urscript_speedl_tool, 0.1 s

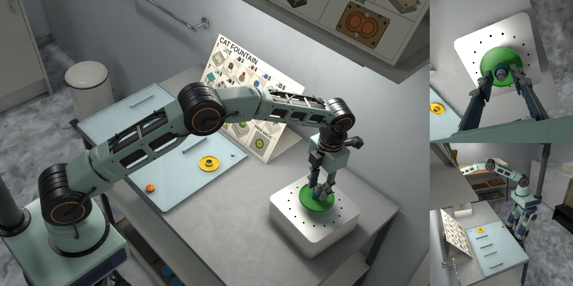R 291 1034 817, 0 100 0, 50 0 -87, 40. Base. Camera 1205, -1 72 69, 100 1 0

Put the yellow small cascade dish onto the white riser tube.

speedl(in_tool([-0.012, -0.030, -0.182, 0.00, 0.00, 0.00]), a=5)
rq_move(181)
set_base([0.000, 0.000, 0.00])
